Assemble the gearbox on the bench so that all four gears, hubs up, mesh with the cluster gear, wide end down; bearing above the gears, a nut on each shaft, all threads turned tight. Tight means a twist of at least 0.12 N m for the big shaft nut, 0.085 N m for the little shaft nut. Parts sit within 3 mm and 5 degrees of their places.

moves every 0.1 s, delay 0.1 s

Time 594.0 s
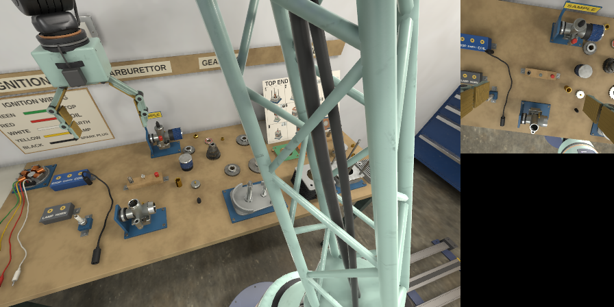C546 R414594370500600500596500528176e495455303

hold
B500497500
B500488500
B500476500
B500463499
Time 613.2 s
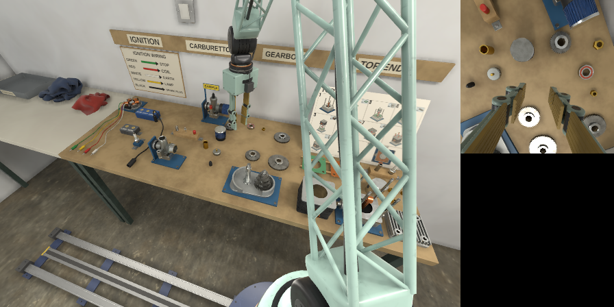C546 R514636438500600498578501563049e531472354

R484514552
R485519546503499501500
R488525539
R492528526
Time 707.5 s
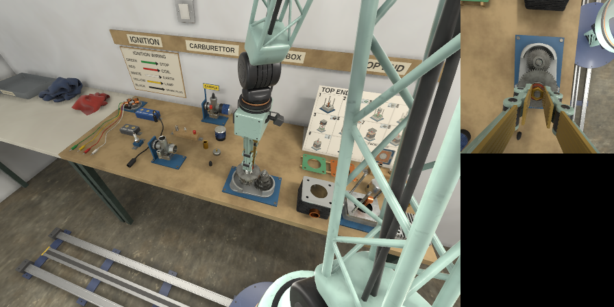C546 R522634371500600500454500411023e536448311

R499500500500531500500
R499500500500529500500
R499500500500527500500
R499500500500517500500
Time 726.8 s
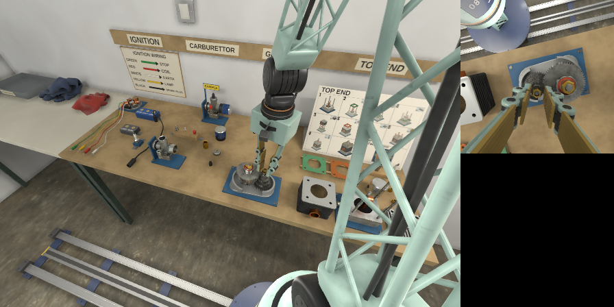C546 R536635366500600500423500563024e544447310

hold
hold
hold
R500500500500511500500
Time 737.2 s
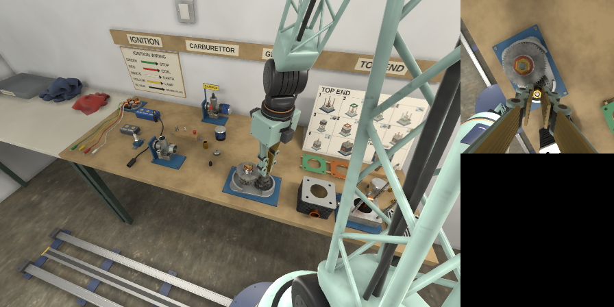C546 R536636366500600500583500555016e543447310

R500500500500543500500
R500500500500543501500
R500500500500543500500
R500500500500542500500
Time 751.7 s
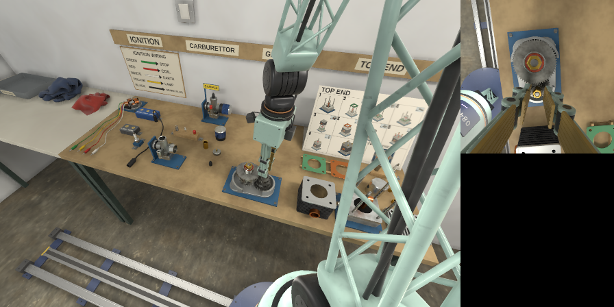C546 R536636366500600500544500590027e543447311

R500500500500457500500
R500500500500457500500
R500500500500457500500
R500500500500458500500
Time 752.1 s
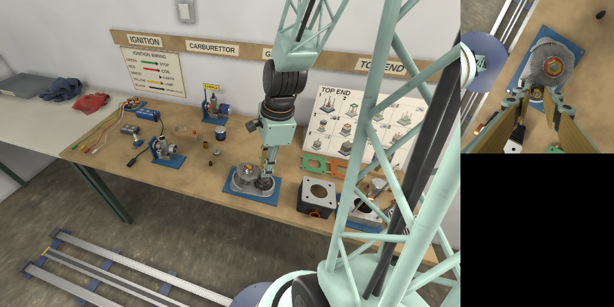C546 R536636366500600500485500599027e543448311

R500500500500457500500
R500500500500457500500
R500500500500464500500
R500500500500480500500
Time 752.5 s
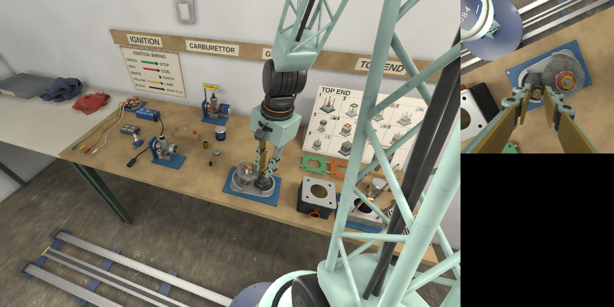C546 R536636366500600500430500572027e543448311

hold
hold
R500500500500501500473
hold
hold
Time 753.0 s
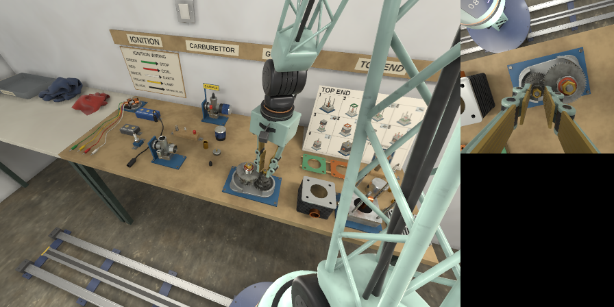C546 R536636366500600500423500564027e543448311

hold
hold
hold
hold
hold
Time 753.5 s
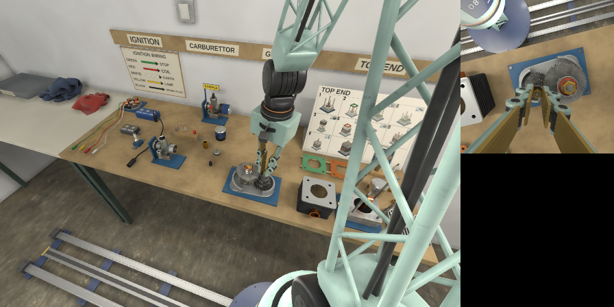C546 R536636366500600500423500564016e543448311

hold
hold
R500500500500506500500
R500500500500522500500
R500500500500536500500
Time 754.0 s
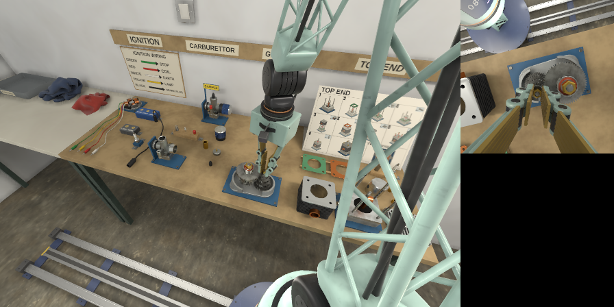C546 R536636366500600500425500566016e543448311

R500500500500541500500
R500500500500541500500
R500500500500542500500
R500500500500542500500
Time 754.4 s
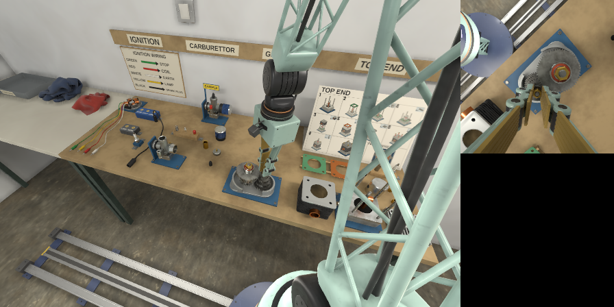C546 R536636366500600500471500596016e543448311

R500500500500542500500
R500500500500542500500
R500500500500542500500
R500500500500542500500
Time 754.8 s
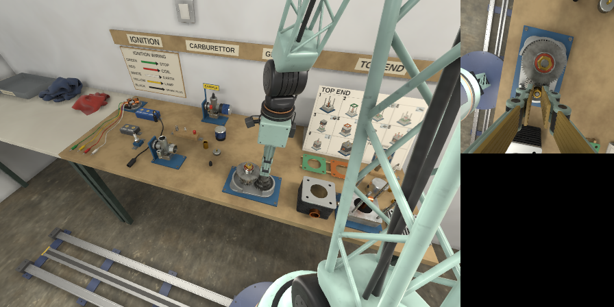C546 R536636366500600500531500595016e543448311

R500500500500542500500
R500500500500542500500
R500500500500542500500
R500500500500542500500
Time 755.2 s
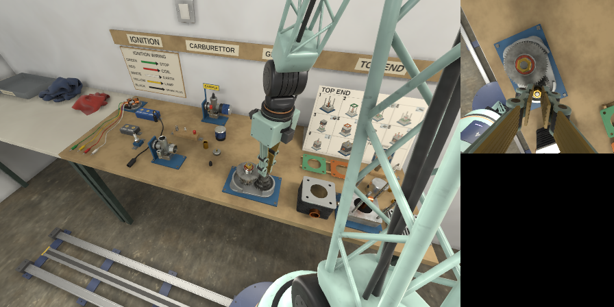C546 R536637366500600500580500560016e543447311

R500500500500542500500
R500500500500542500500
R500500500500542500500
R500500500500542500500
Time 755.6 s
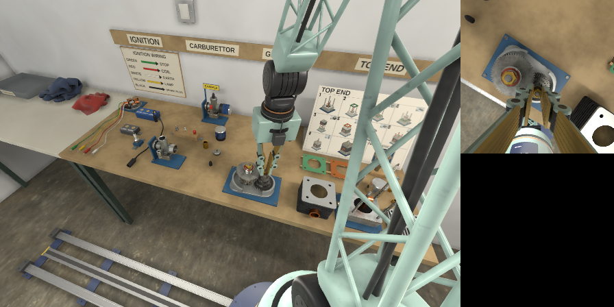C546 R536637366500600501600500504016e543447311

R500500500500542500500
R500500500500542500500
R500500500500541500500
R500500500500542500500
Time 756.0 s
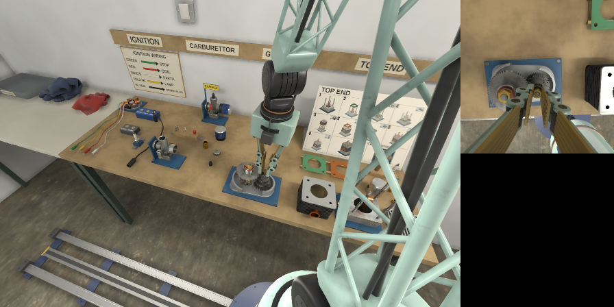C546 R536637366500600501584500446016e543447311

R500500500500542500500
R500500500500542501500
R500500500500542500500
R500500500500542500500
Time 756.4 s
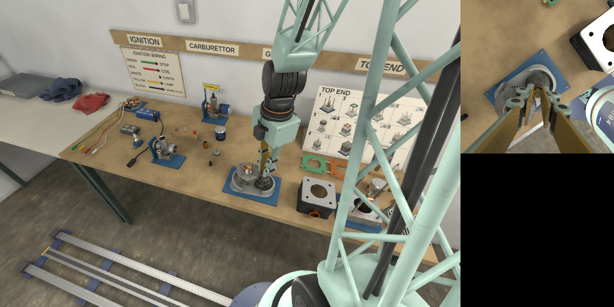C546 R536637366500600500538500408016e543448311

R500500500500542500500
R500500500500542501500
R499500500500542500500
R500500500500542500500
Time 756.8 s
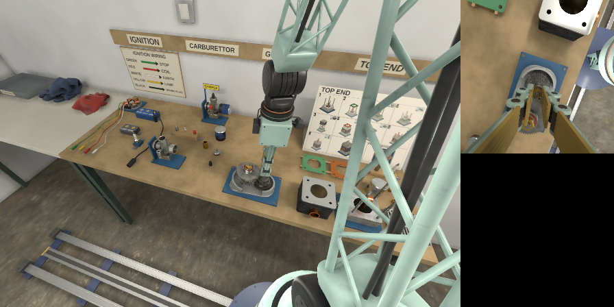C546 R536637366500600500479500402016e543448311

R500500500500541500500
R500500500500536500500
R499500500500531500500
R500500501500530500500
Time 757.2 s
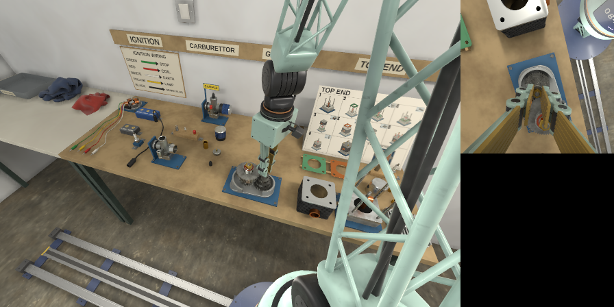C546 R536637366500600500429500429016e543448312

R500500501500527500500
R500500500500516500500
R500500500500507500500
hold
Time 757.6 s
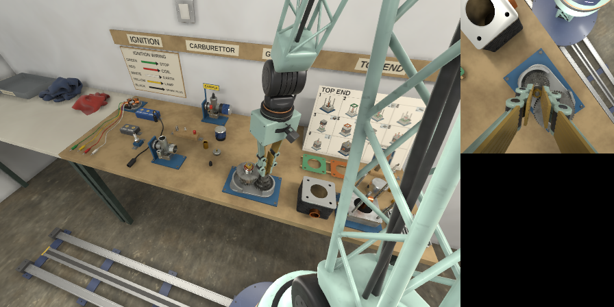C546 R536637366500600499410500457017e543448312

hold
R500500500500501500512
hold
hold
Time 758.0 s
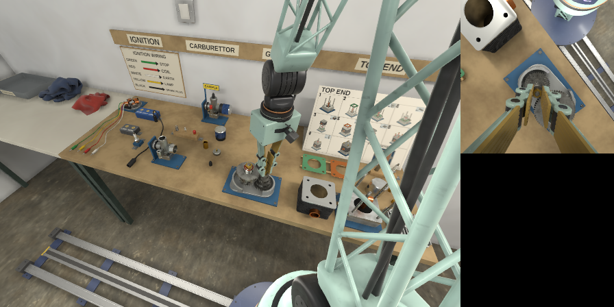C546 R536637366500600500409500458018e543448312

hold
hold
hold
R500493500
R500484500
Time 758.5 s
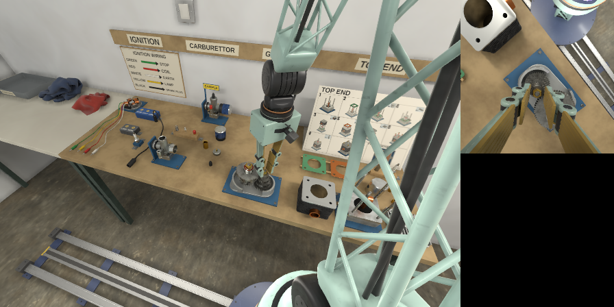C546 R536637366500600500409500459029e543448312

R500469500
R500459500500500500540
R500451499500500500540
R500452500500500500540
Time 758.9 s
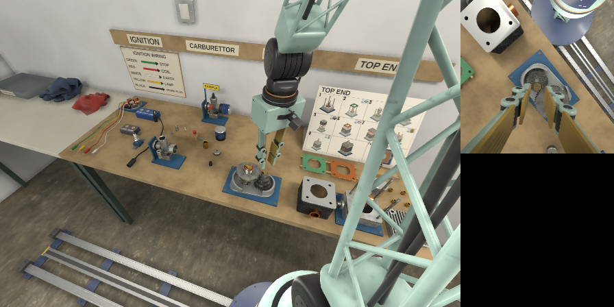C546 R536623366500600500409500459032e545444299

R500459500499500500532
R500467500
R500478501
R500487500
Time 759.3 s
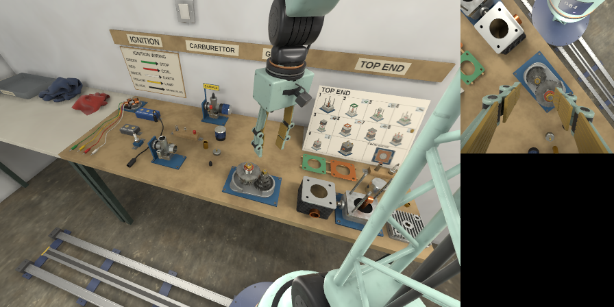C546 R536606366500600500409500459070e547440282

R500495501
R500498500
hold
hold
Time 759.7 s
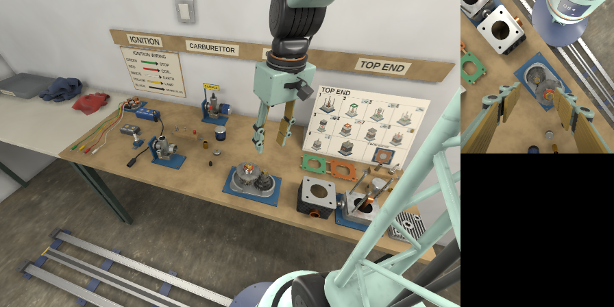C546 R536604366500600500409500459070e547440280

hold
hold
hold
hold
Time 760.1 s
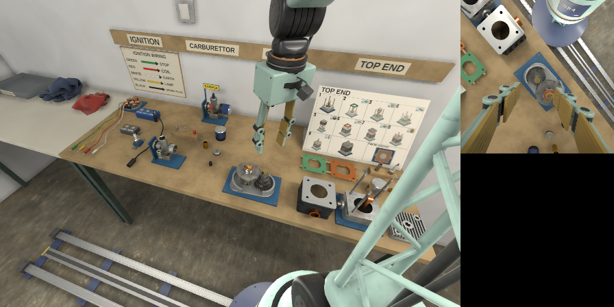C546 R536604366500600500409500459070e547440280

hold
hold
hold
hold
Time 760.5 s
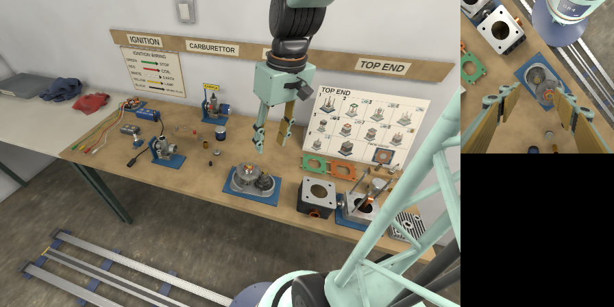C546 R536604366500600500409500459070e547440280

done
